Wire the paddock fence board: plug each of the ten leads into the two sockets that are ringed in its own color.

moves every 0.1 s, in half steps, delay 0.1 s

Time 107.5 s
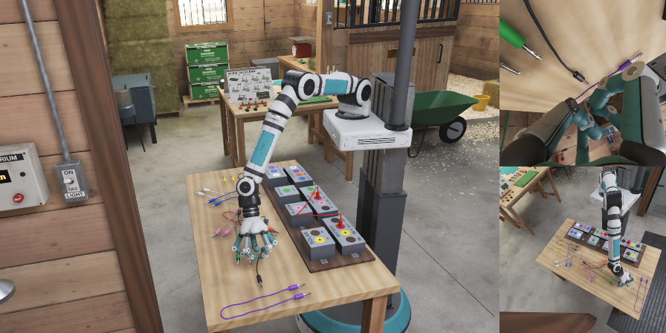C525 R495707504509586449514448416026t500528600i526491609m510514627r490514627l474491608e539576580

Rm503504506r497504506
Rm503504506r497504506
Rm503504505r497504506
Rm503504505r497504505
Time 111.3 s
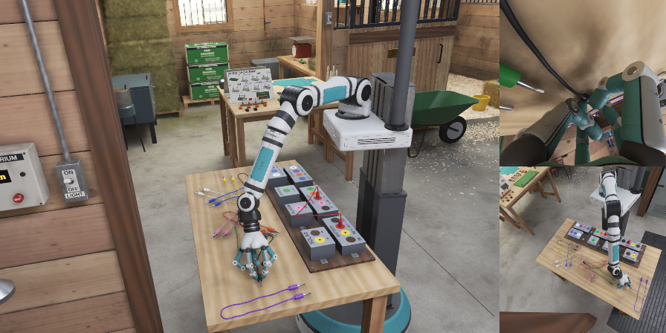C525 R494722504509586449515448416027t500528600i526491609m515513648r490512647l474491608e537589579

R503490503
R503478503
R502462504498502501500
R502438504494514502500
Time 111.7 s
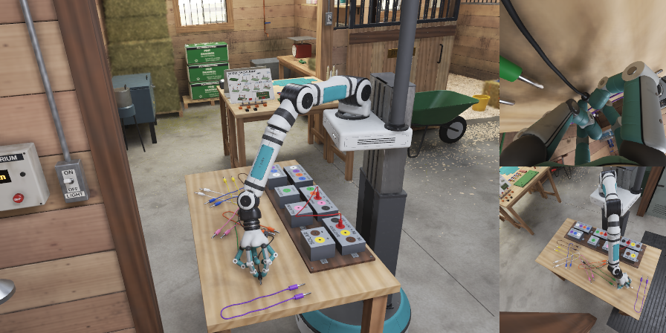C525 R494718504508586449514448416026t500528600i526491609m516512648r491511646l474491608e538585579

R503416503493526503500
R505402502493532503500
R505404502493530505500
R503440503495518504500
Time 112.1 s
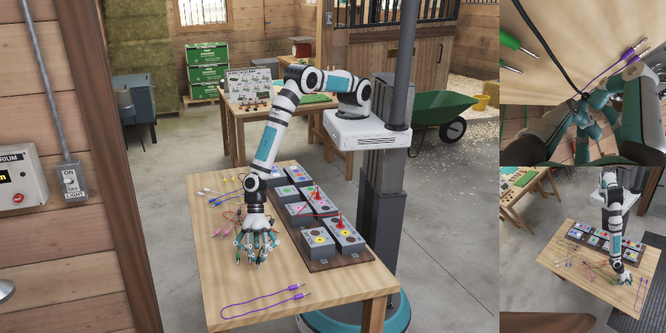C525 R494699504494583444498444417026t500528600i526491609m516512648r491511646l474491608e543565581

R503478503498506501500
hold
hold
hold
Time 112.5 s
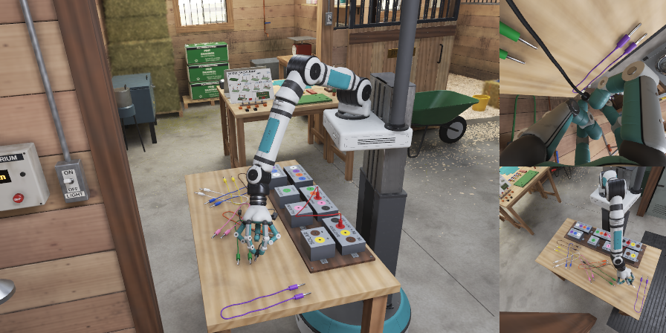C525 R494697504492582444496443418025t500528600i526491609m516512648r491511646l474491608e544563581

hold
B495499500
B484496500
B469493500
B457490501
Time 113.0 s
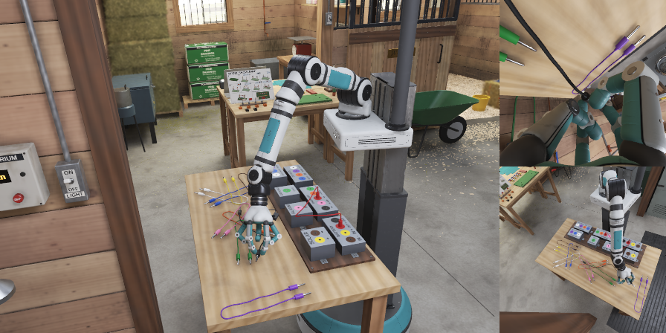C525 R498697505493582444496443418026t500528600i526491609m516512648r491511646l474491608e551562583

B453489501
B459490501
B472494500
B489498500
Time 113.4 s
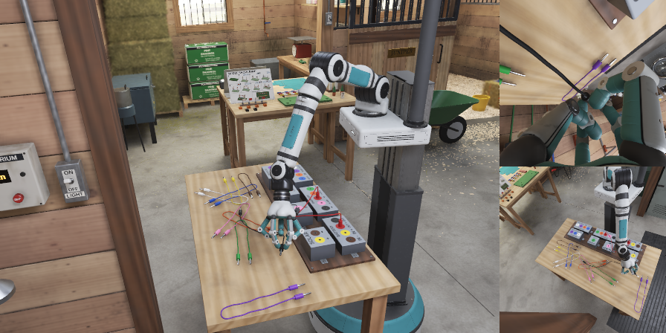C525 R519696510492582444496443418025t500528600i526491609m516512648r491511646l474491608e568563587

hold
hold
hold
R506494504
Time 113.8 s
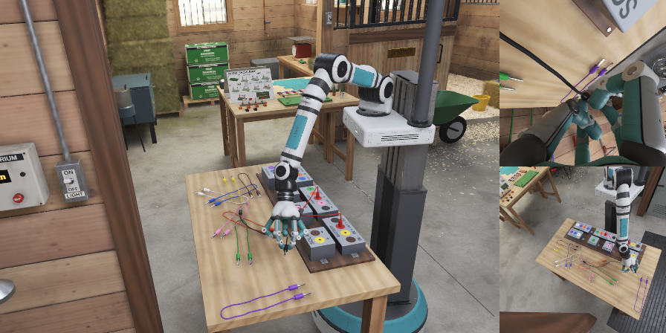C525 R518697510493582444496443418026t500528600i526491609m516512648r491511646l474491608e568563587

hold
hold
hold
hold
